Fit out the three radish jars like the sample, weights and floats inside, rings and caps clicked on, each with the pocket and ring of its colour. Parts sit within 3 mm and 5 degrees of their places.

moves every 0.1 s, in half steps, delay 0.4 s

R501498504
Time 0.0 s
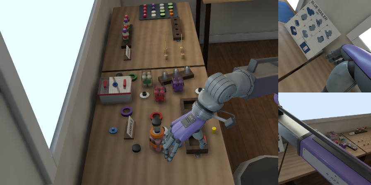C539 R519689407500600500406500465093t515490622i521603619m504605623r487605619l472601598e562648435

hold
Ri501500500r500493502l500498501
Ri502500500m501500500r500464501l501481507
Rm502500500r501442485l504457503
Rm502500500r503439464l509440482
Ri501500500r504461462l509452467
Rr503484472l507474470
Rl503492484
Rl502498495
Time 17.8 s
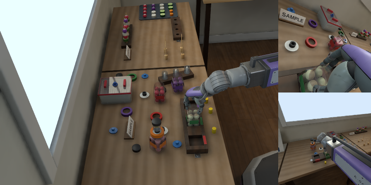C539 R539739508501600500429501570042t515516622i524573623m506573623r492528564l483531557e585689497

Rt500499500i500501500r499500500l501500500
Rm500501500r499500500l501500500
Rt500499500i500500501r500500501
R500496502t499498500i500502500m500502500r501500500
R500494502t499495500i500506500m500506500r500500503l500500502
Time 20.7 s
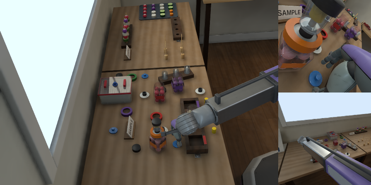C539 R519756480500600501487499599056t515512622i524583623m506583623r491531578l482532570e549703463

R504514501t500505500i500498500m500495500
R504518499m500495500
R504516501t500503500m500495500
R502512502m500495500
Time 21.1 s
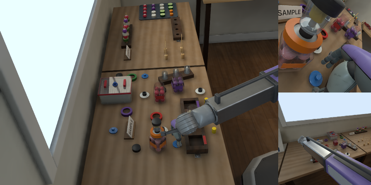C539 R519756480500600500487500599056t515512622i524583623m506583623r491531578l482532570e549703463

R502506502i500499500m500495500
Rt500502500m500494500
Rt500502500m500495500
R500498502t500503500i500499500m500495500
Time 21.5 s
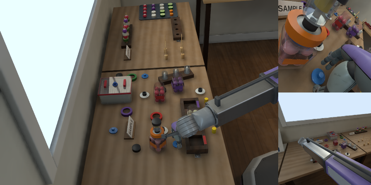C539 R519759480500600500487500599047t515516622i524581623m506576623r491531578l482532570e549706463

Rt500504500m500495500
Rt500505500m500495500
Rt500505500i500499500m500494500
Rt500505500m500494500
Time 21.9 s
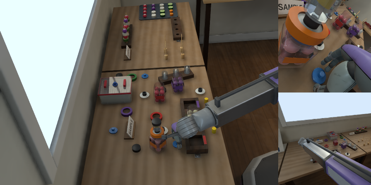C539 R519760480500600500487500599041t515518622i524580623m506570623r491531578l482532570e549707463

Rt500505500i500504500m500494500
Rt500506500m500494500
Rt500506500
Rt500506500i500504500
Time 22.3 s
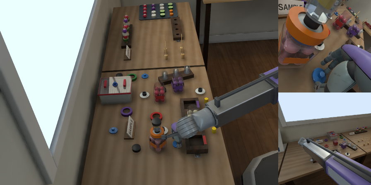C539 R519760480500600500487500599032t515524623i524580623m506563623r491531578l482532570e549707463

Rt500506500
Rt500505500i500503500
Rt499505500i500503500
Rt500503498i499501500m500497499l501500500
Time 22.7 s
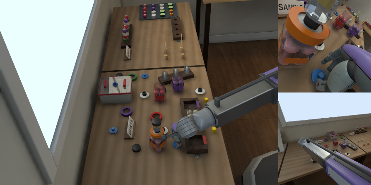C539 R519760480500600500487500599024t515530623i524584623m506557623r491531578l482532570e549707463

Rt500506496i499498500m500494497r500499496l501500497
Rt500504497l502499496
Rm500496498r500499496
Rr500499496l501499496
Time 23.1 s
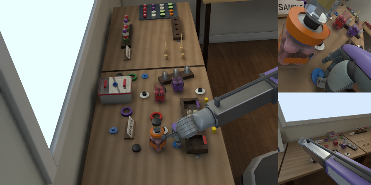C539 R519760480500600500487500599022t515535623i524588623m506557623r491531578l482532570e549707463

R502492502r500499496l501499496
R502480502r500499496l501500497
R503456506r500499496l501500497
R506430509500498500500
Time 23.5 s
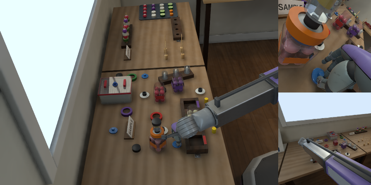C539 R519760480500600500487500599019t516536621i523585623m506555622r492530575l483531566e549707463

R514410520500494500500r500500496
R524398532500490500500
R538400550500486500500r500500497l501501499
R549414564500480500500t500504499i500499500r500500497
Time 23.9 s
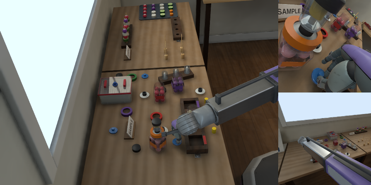C539 R519754480500600500487500599019t516536621i523585623m506555622r492529570l483530562e549704463

R557432577500476500500t500495502i500501500m500504502r499502510l499502511
R551456568500478500500t499498502i500497500
R530482539
Rt500502501m500501500r500501502
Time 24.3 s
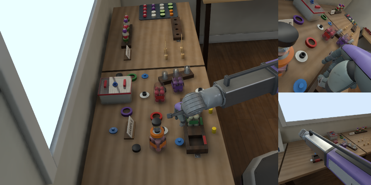C539 R525735487500600500479500598015t515539620i523585623m506552621r492529568l483531560e556688469

R498500500i501498500
Ri501498500
Ri500498500
Ri500498500
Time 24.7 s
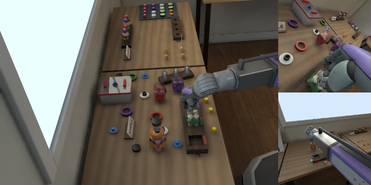C539 R533728498500600500468500595017t515537622i523582623m506556623r491531578l482532570e569680481

Ri500498500
Ri500497500
hold
Ri500496500
Ri500494500
Ri500493500
Ri500492500
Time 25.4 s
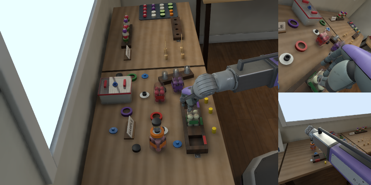C539 R533728497500600500468500595013t515539622i524578623m506556623r491531579l482532570e568680481

Ri500493500
Ri500493499
Ri500492499
R500500500t500495499i500496499m500506500
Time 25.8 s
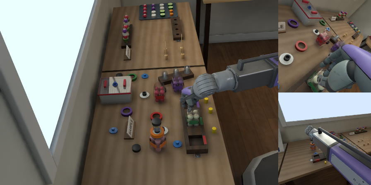C539 R533728497500600500468500595010t515539622i524571623m506556623r491531579l482532570e568680481

R495504495t500491499i500502500m500509500
R489514484500502500500t500488500i500508500m500512500
R481530473500506500500m500509500
R473548462500506500500
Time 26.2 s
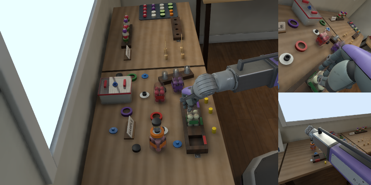C539 R532728497500600500468500595005t515539622i524562623m506556623r491531579l482532570e568680481

R465564454500508500500
R462570450500508500500t500499500
R465572454500508500500
R470564461498506500500
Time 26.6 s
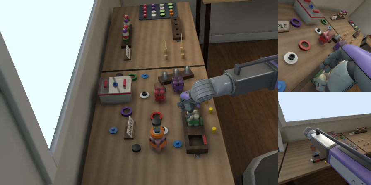C539 R529732493500600500470500596026t515527622i524568623m506569623r491531579l482532570e566682478

R478552470498504500500
R486540482500504500500
R495528493
R500518500
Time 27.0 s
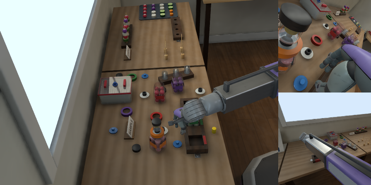C539 R522747484501600501475500597028t515526622i524569623m506570623r491531579l482532570e556694468

R502506502
hold
hold
R502512502498500502500t500503500m500497500
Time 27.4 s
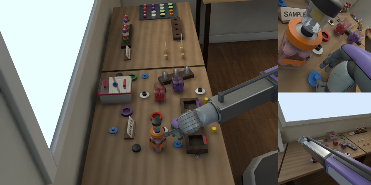C539 R519755480501600501478499597028t515526622i524569623m506570623r491531579l482532570e552702464

R502526500t500505500i500498500m500495500
R502524500t500505500
R500514502t500505500m500495500
Rt500504500i500498500m500495500
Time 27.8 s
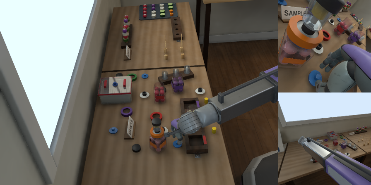C539 R519756480500600500478500597028t515526622i524569623m506570623r491531579l482532570e552703464

Rt500504500m500495500
Rt500504500i500498500m500495500
Rt500504500i500498500m500495500
Rt500504500i500498500
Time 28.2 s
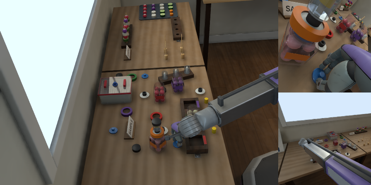C539 R519760480500600500478500597018t515532622i524567623m506564623r491531579l482532570e552707464

Rt500499500i500498501m500500499
Ri500498500m500501499
Ri500496500
Ri500496499
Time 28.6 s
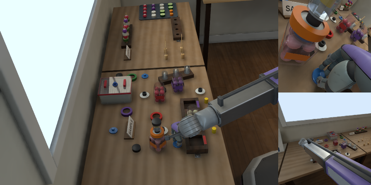C539 R519760480500600500478500597011t515535622i524565623m506559623r491531579l482532570e552707464

hold
Ri500498500
Rm500501500
hold
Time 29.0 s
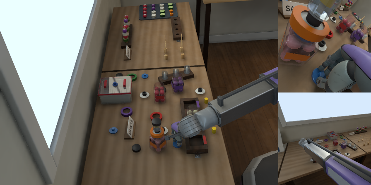C539 R519760480500600500478500597011t515534622i524561623m506559623r491531579l482532570e552707464

Ri500498500
Rt500505499m500499500r500500499
Rt501511497i499496499m500496499r500499496l501500498
Rt501512496i499495499m500495498l502499496
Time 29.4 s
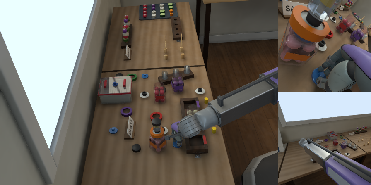C539 R519760480500600500478500597010t515534622i524559622m506560622r491531579l482532570e552707464

Rt501508497r500499496
Rt501509496r500499496l502499496
Rr500499496l501499496
Rr500499496l501499496
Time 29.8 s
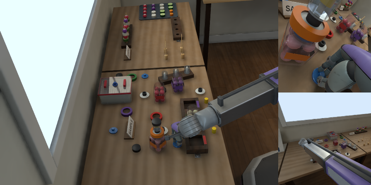C539 R519760480500600500478500597007t515537622i524558622m506559622r491531577l482532569e552707464

Rr500499496l501499496
R502496502r500499496l501500497
R502486502r500499496l501500497
R502470502r500499496
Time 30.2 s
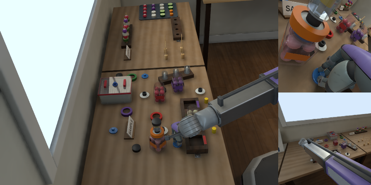C539 R519760480500600500478500597006t515537621i524558622m506559622r492530573l483531564e552707464

R505444505500498500500
R508420513r500500496l500501499
R519404527500494500500
R530398541500492500500
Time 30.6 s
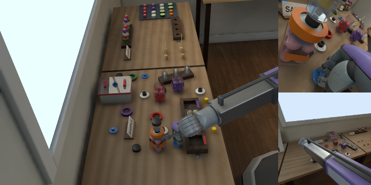C539 R519759480500600500478500597006t515537621i524558622m506559622r492529569l484530559e552706464

R544406559500488500500t502510496i498494498m500495498r500500497l500501500
R552422572500486500500t502511496i498493498
R560444580500484500500t503513496m499494498
R560462582500484500500r500501498
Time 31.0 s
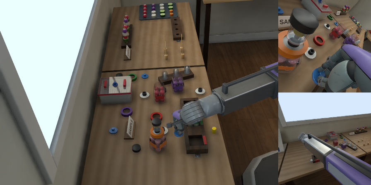C539 R522743483500600500475500597006t515537621i524558622m506559622r492528566l484531557e555694466

R554482573500484500500i499492498
R541500555500488500500t502512495
R524514532
R510520512502498500500
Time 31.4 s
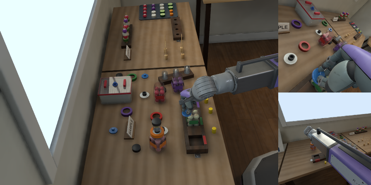C539 R532728497500600499465500594006t515537622i524558622m506558622r492528565l483531557e567681479

R503514504
hold
hold
hold
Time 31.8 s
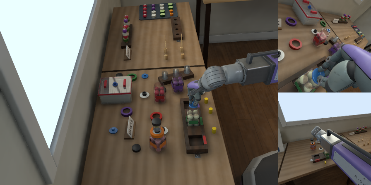C539 R540729507500600499458501591005t515537622i524557622m506557622r492529564l483532557e579680491

R500502500498500500500
R498506500496500501500
R498510502494500503500
R500510502494500503500
R500510502
R500510502
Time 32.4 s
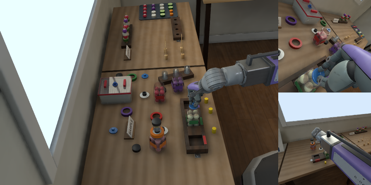C539 R540730507500600500458500591005t515537622i524557622m506557622r492529564l483532557e579682491

R500512502
R502510502t501513495i498493498m500496498
R502510502
R500510502
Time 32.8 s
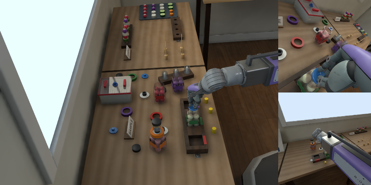C539 R539733507498600496458502591005t515537622i524557622m506557622r492529564l483532557e579683492

R500506502t501511496m500497498
Rt501508497i499495499m500498499
hold
hold
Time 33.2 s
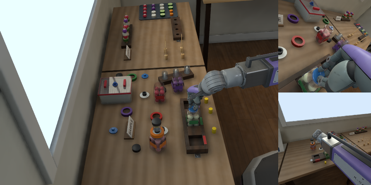C539 R539735507498600496458502591005t515537622i524557622m506557622r492529564l483532557e579685492

Rt501505498i499497499m500498499
Rt500501500i500499500m500499500r500500499
Rt500499500i500501500m500501500r500500499l499500500
Rr499500500l499500500
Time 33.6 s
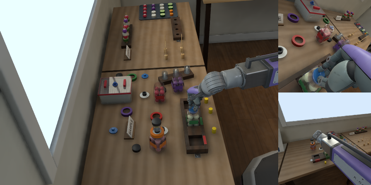C539 R539736507498600496458502591006t514537622i524558622m506558622r492529564l483532557e579686492

Ri500501501m500502500r499500500l501500500
Rt500499500i500501501r500500501l501500500
Rt500496500i500504501m500505500r501500500
R500496502t501491500i500510501m500508500r500500504l500500505
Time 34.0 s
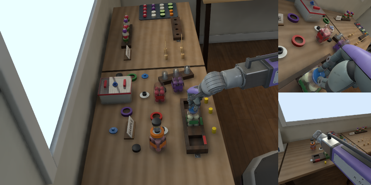C539 R539736507498600496458502591008t514535622i524558622m506558622r493529564l483532557e579686492

R500492502t501486500i500511501m500513501r500499506l500500509
R500488502t501481500i500515500m501519501r499501509l500499508
R500482508t501477500i500520499m501522501l500501506
R497474519500498500500t501481500i500522498m501524500l499502504
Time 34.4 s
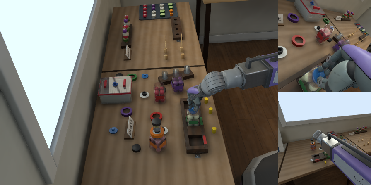C539 R539736507498600496458502591010t514535622i524560622m506561622r492529565l483531556e579686492

R492470546500492500500t500491500i500513499m500513500r500501503l500502504
R487472574502484500500t500497500i500506500m500504500r500501503
R484478599502480500500t500500501i500501501m500498501
R483484613502478500500i500499501m500496501
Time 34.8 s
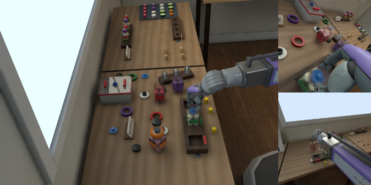C539 R539734507498600496458502591044t515517621i523575623m506578622r492529573l482531565e579684492

R482490619502476500500l500500501
R480494620502476500500
R480496620502476502500l500500501
R480500620502478502500l500500501
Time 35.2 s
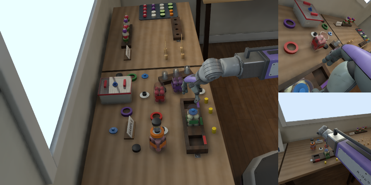C539 R537728520499600497450502587066t515508622i523588622m507590623r492531577l482533569e579680504

R480506620504478501500
R481512614504478501500l500500501
R486520596502480502500
R489526573502486502500
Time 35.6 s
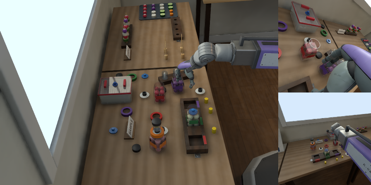C539 R533727544500600498436502577064t515508622i523587623m507587623r492531577l482533569e578679526

R494528542502492500500
R497526517
R500516502
R502504500500500502500
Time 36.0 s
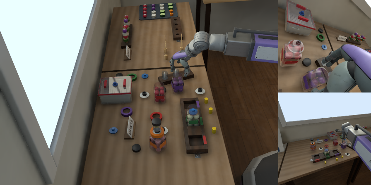C539 R529729567500600499425501566063t515508622i523587623m507587623r492531578l482532570e577681547

hold
hold
hold
hold
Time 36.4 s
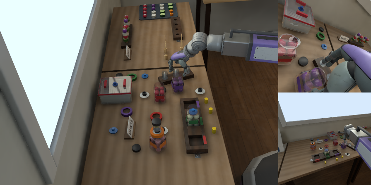C539 R528735573501600500423501563063t515508622i523587623m507587623r492531578l482532570e576685552

hold
hold
R502500500
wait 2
R500498500
hold
R500510500t500504500i500497500m500496500
R500530500500498500500t500507500i500494500m500493500
R500538500t500510500i500491500m500490500
R500528500t500509500i500490500m500489500
